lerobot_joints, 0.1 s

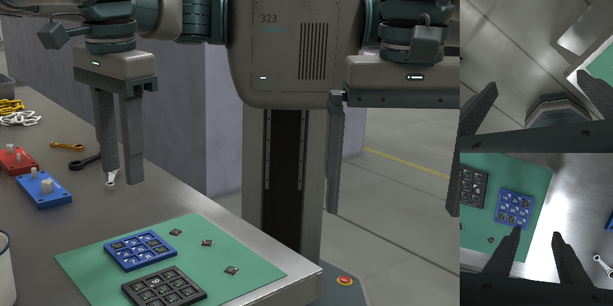R joints 105 43 -97 94 -77 93 -87, 633 -265 106, -2 2 -100, -68 -74 0, 50. L joints 95 12 -79 59 -92 103 -133, 744 80 117, 0 0 -100, 0 -100 0, 128. Torso joints 545. Camera 1302 -79 377, -94 -5 -34, -6 100 0
{"right_j1.pos": 105.3, "right_j2.pos": 43.0, "right_j3.pos": -96.5, "right_j4.pos": 93.9, "right_j5.pos": -77.4, "right_j6.pos": 93.1, "right_j7.pos": -86.7, "right_grip.pos": 39, "left_j1.pos": 95.2, "left_j2.pos": 12.4, "left_j3.pos": -78.6, "left_j4.pos": 59.5, "left_j5.pos": -92.1, "left_j6.pos": 103.3, "left_j7.pos": -132.6, "left_grip.pos": 100, "t1.pos": 544.5}

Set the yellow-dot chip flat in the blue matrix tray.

{"right_j1.pos": 104.8, "right_j2.pos": 40.0, "right_j3.pos": -96.8, "right_j4.pos": 93.5, "right_j5.pos": -77.0, "right_j6.pos": 91.2, "right_j7.pos": -72.8, "right_grip.pos": 39, "left_j1.pos": 95.2, "left_j2.pos": 12.4, "left_j3.pos": -78.6, "left_j4.pos": 59.5, "left_j5.pos": -92.1, "left_j6.pos": 103.3, "left_j7.pos": -132.6, "left_grip.pos": 100, "t1.pos": 544.5}
